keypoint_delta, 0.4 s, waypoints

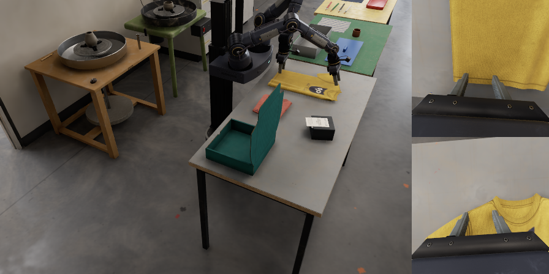R 790 1176 1897, 30 94 -17, -48 0 -88, 52. L 468 1180 2076, 0 100 0, -49 0 -87, 52. Base. Camera 1221, -2 65 76, 100 4 0

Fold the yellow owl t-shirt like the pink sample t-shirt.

R497528500 L499527500501501501501501501
